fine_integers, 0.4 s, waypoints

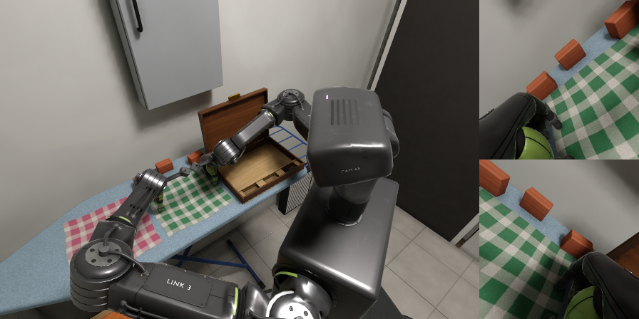R 487 -173 899, 0 0 -100, 90 -44 0, 25, tips 14 19 124, 15 74 125, 6 44 74, -10 41 66, -22 39 60. L 571 20 909, 1 2 -100, -90 44 0, 24, tips 15 -20 125, 15 -74 126, 6 -44 74, -10 -40 66, -22 -39 60. Base. Camera 36 372 1626, 38 -64 -67, -87 -50 -1
48712,-17288,89885,-26615,-16621,-44,2451,1439,1934,12439,1460,7407,12548,604,4362,7412,-966,4050,6613,-2169,3892,5996,57114,2026,90851,-16620,26503,174,2391,1450,-1967,12498,1504,-7356,12573,609,-4359,7447,-1003,-4012,6621,-2171,-3925,5968,0,0,0

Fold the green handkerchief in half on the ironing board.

48663,-17289,89539,-26626,-16613,-4,2331,1552,1970,12451,1472,7332,12545,599,4375,7469,-969,4053,6544,-2153,3894,6005,57138,2076,90353,-16623,26503,178,2402,1444,-1949,12499,1481,-7374,12573,601,-4364,7474,-1008,-4025,6547,-2132,-3916,5901,-3,4,0
